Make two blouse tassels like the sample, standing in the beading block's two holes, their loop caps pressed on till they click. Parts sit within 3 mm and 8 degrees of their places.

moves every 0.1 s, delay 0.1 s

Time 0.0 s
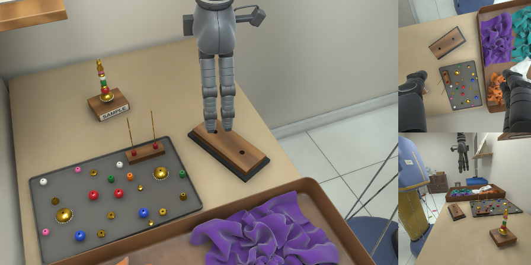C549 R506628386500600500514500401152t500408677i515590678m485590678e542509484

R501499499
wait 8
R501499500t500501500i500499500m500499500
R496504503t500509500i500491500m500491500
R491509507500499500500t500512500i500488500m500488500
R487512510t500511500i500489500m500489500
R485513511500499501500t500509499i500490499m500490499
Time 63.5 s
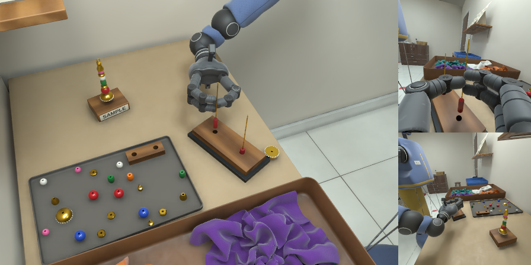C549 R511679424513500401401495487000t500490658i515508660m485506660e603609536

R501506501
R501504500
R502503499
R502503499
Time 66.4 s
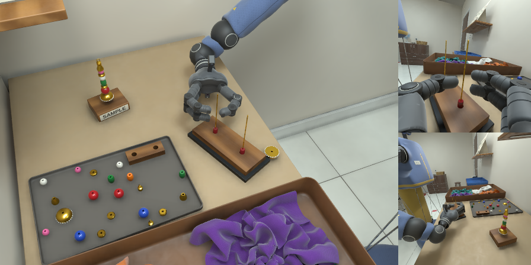C549 R511687425513499401401495487022t500477658i515521660m485521660e601613534

R500499518
R501499521
R509500521500504500500
R521502518501510501500
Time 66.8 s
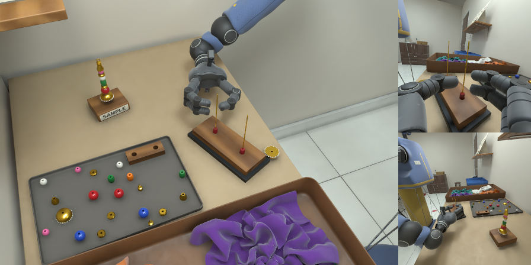C549 R511688432513499401401495487022t500477658i515521660m485521660e603612535

R531503514502515502500e544489520
R536503508502518502500e544482519
R538504501502518502500
R538505497502518501500
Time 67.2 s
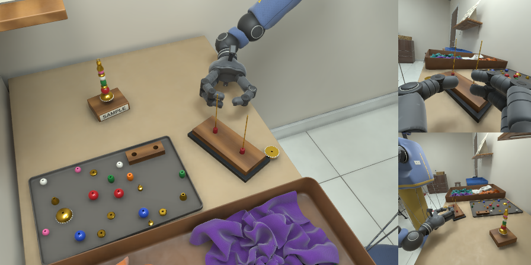C549 R524690439489503401401492510022t500477658i515521660m485521660e625604545

R536506493501518501500
R535507489502518502500
R533509485502517502500
R530508482502516501500
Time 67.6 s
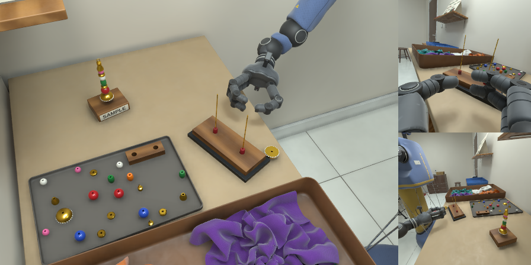C549 R537693436466505406406489534022t500477658i515521660m485521660e634598548

R527508480502515501500
R524508479502515502500
R523509478502515502500
R523508478502515501500
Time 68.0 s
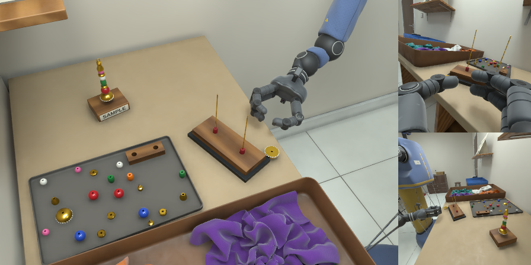C549 R549697428444507418418486555022t500477658i515521660m485521660e637599549

R522507479502513501500
R519507482502509500500
R513504487501505500500
R507501493
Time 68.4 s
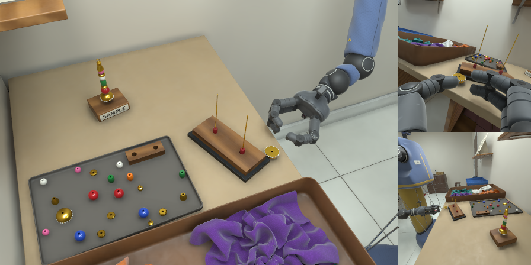C549 R558701420429510431430483569022t500477658i515521660m485521660e635609547

R502500498
hold
hold
Rt500502503i500497501m500497501
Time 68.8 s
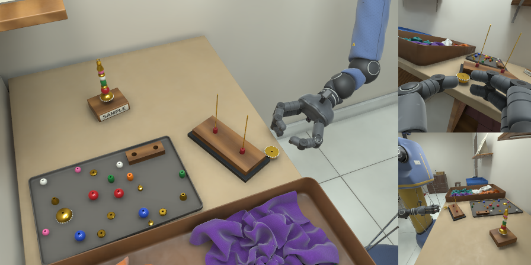C549 R559702419428509431431483570022t500477658i515521660m485521660e635610547

Ri500501502
Rt500502503i500502502
Rt500501502i500503502m500497501
Rt500501502i500503502
Rm500497501
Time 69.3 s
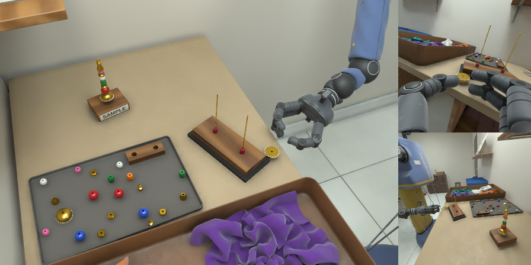C549 R559702419428509431431483570019t500479662i515522662m485518661e635610547

Rt500500501i500502502m500497501
Rt500500501i500502502m500498501
hold
Ri500502502m500501502
hold
Ri500502502
Rt500495501i500497501m500497501
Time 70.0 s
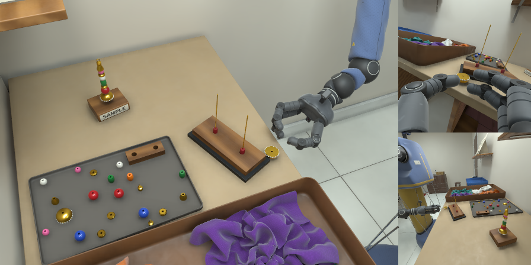C549 R559702419428509431431483570019t500479664i515526666m485516664e635610547

Rt500494502i500506502m500506502
Rt500494502m500506503
Rt500495501i500506502m500506502
Rt500495500i500506501m500506502
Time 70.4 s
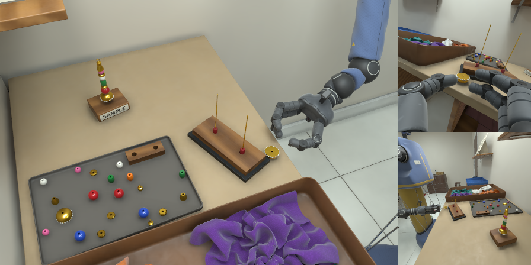C549 R559702419428509431431483570031t500473666i515531668m485521667e635610547

Rt500496500i500506501m500506502
Rt500496500i500506501m500506502
Rt500496500i500506501m500506502
Ri500506501m500506502
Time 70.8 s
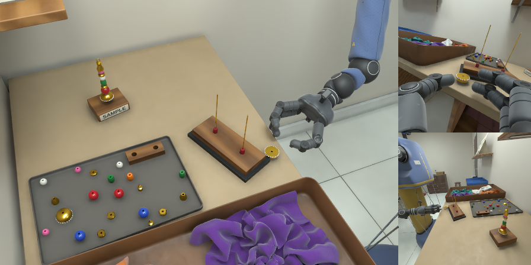C549 R559702419428509431431483570042t500468666i515538670m485527669e635610547

Rt500498499i500506501m500506502
Rt500499500i500505501m500506502
Rt500498501i500504501m500506501
Rt500497503i500503501m500506501
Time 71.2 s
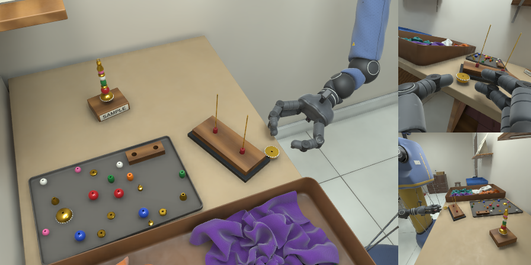C549 R559702419428509431431483570050t500466666i515543671m485533671e635610547

R500499498t500498503i500503501m500506501
R497500495t500498503m500506501
R494502492t500498503i500502501
R492503490t500498503i500502501m500504501
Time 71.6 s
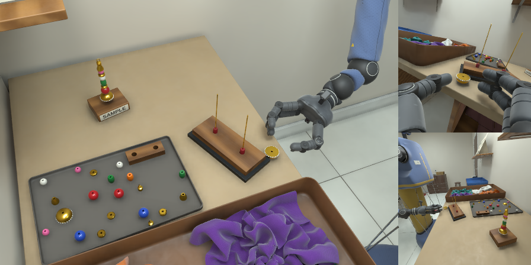C549 R558702418428509431431483570058t500463669i515546672m485540672e635611546

R491503489499500500500t500498502i500502501
R491502489t500497502i500502501m500502501
R491502490t500496502i500502501m500502501
R492502490t500496502i500502501e490507496
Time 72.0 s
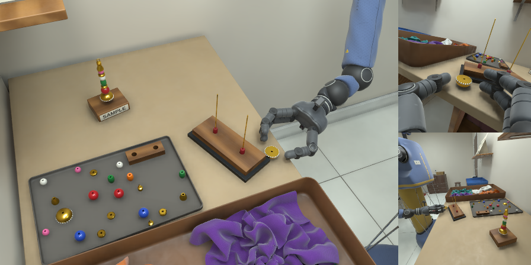C549 R553704413428509431431484570064t500460672i515549673m485543673e632616545

R494502491t500496502i500502501m500502501e492506497
R494500493t500496502i500502501m500502501
R495500494500500499500t500496502i500502501
R497500495t500496502i500502501m500502501
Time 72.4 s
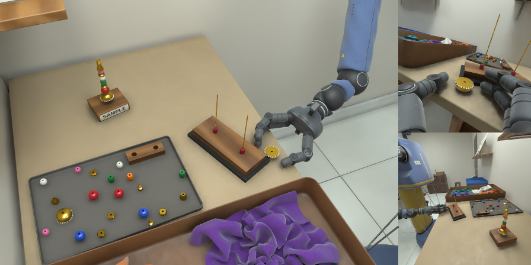C549 R550705410428509431431484570071t500454675i515551674m485545674e629619543

Rt500497501i500502501m500502501
Rt500498501i500502501
Ri500502501
Ri500502501
Rt500507500i500498501m500497501
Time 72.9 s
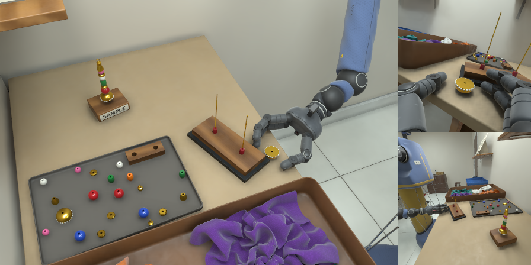C549 R550705409428509431431484570078t500450677i515555676m485546675e628620543

Rt500508500i500498502
Rt500508500
Rt500505500i500497501m500497501
Ri500497501
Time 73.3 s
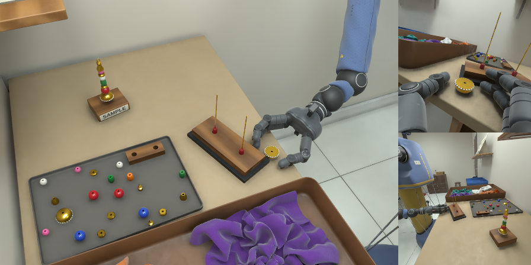C549 R549706409428509431431484570069t500458677i515553677m485545676e628620543

hold
Rm500497501
hold
Rm500497501
Rm500497501
hold
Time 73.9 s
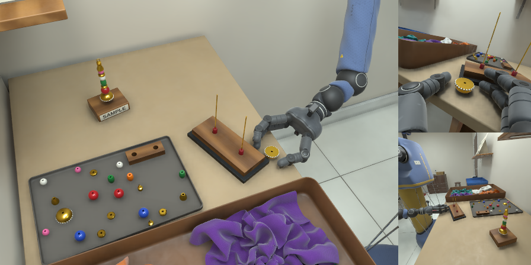C549 R549705409428509431431484570064t500460677i515551678m485542678e628620543

Rm500497501
Rm500497501
R501498500m500497501
R504498502m500497500
R507498504m500499500
R506499503m500501499
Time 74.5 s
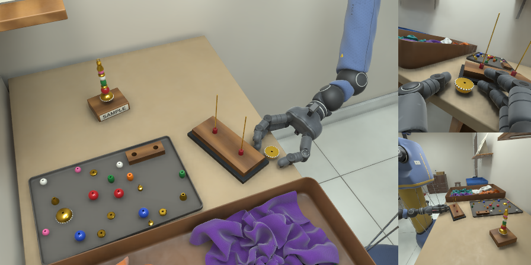C549 R550705410428509431430484570063t500460677i515551678m485539679e629619543

hold
R501499500
hold
hold
hold
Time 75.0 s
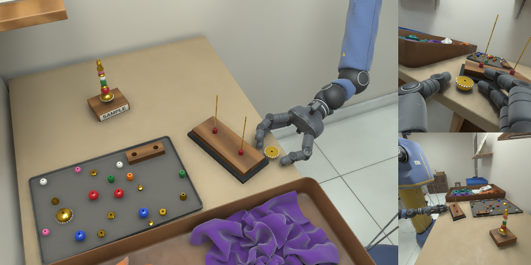C549 R551705411428509431430484570063t500460677i515551678m485540678e629618543

Rt500503502m500497501
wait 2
Rt500504501m500497501
Rt500505501m500497501
Rt500505500
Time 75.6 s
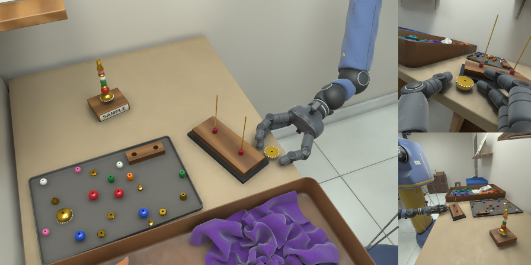C549 R551705411428509431430484570058t500463679i515551678m485537679e629618543

Rt500506500m500497501
Rt500506500m500497501
Rt500506500
Rt500506500m500497501
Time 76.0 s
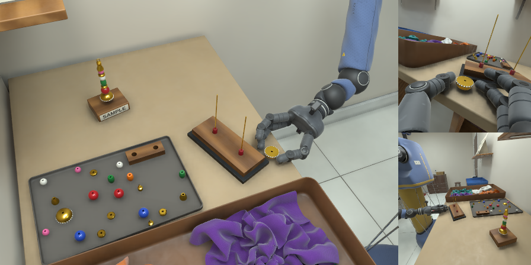C549 R551705411428509431430484570050t500470679i515551678m485534680e629618543

Rt500507499m500496500
Rt500507499m500496500
Rt500507499m500495500
R501498499t500508498
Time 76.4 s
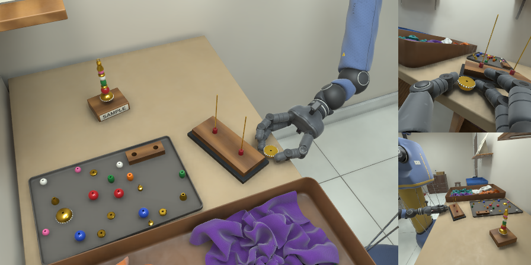C549 R551705411428509431430484570041t500477679i515551678m485531681e629618543

R501493499t500508497
R501487499t500510497m500494499
R501483499t500510497
R501482499
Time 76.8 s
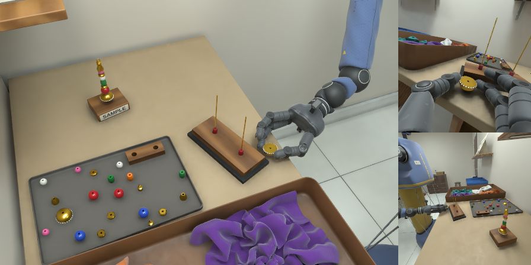C549 R551703411428509431430484570038t500481678i515551678m485534682e630617544

R501483499t500508497
R500484499
R500490500
hold
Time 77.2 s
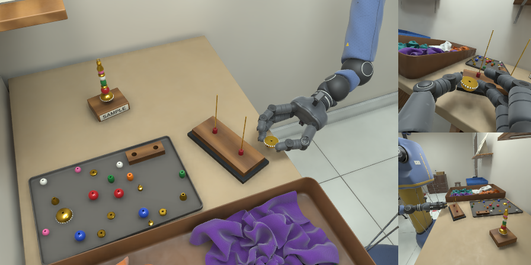C549 R551696411428509431430484570037t500484677i515551678m485536682e632612546

hold
R501494499503499504500
R502490499506499508500
R502489499509499511500
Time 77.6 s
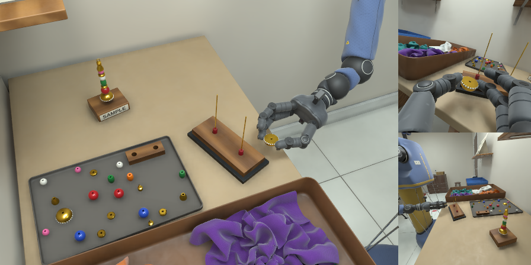C549 R551694411429509431430481569037t500484677i515551678m485536682e632611546

R501490500511499512500
R501490500512499513500
R502490500512499513500
R502490500512499513500
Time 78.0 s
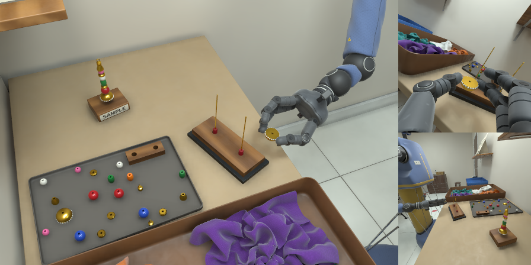C549 R551690411428507431435459563037t500484677i515551678m485536682e633609546

R501490499512499513500
R501491499512499513500
R501491499512499514500
R501490499512499514500
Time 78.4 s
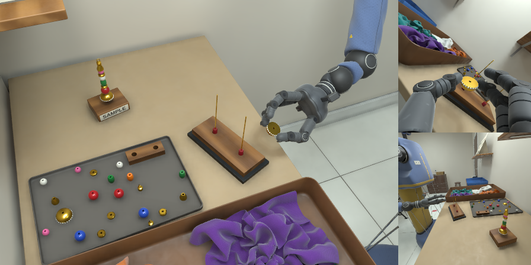C549 R552687411428505431445435552037t500484677i515551678m485536682e634607547

R501490500512500513500
R501490500512500513500
R501491499512499513500
R501491499512499513500
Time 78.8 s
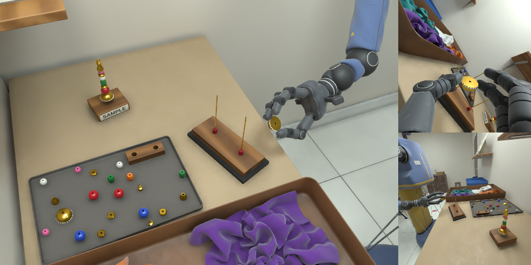C549 R552683411428503431460417538037t500484677i515551678m485536682e635606547

R501490499511500513500
R501490499511500513500
R501491499512500513500
R501491499512500513500
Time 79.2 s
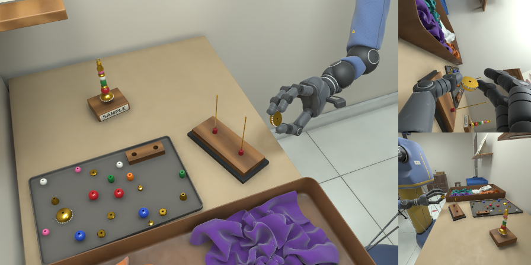C549 R552678411428501431481404519037t500484677i515551678m485536682e635604548

R500490499512500513500
R500490499512500513500
R500491499512500513500
R500491499512500513500
